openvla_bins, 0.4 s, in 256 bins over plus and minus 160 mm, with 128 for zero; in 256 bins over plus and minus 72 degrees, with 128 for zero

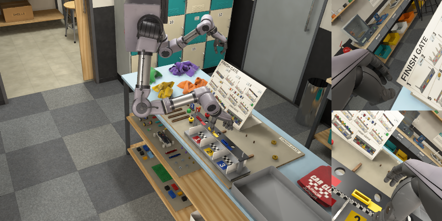R 278 89 1687, -4 82 58, 86 -26 44, 69, tips 15 5 124, 24 88 126, 5 89 125, -15 89 122, -37 88 109. L 354 -388 2142, -4 82 57, -100 -4 -2, 17, tips 15 -31 124, 22 -62 126, 5 -63 125, -11 -40 66, -27 -38 59. Base. Camera 1203, 4 -82 -57

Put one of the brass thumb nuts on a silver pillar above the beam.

128 128 128 128 128 128 208 128 122 128 129 134 128 128 132 128 129 115 125 129 122 130 128 128 128 128 128 128 46 128 128 128 128 128 128 128 128 128 128 128 128 128 128 128 128 128 128
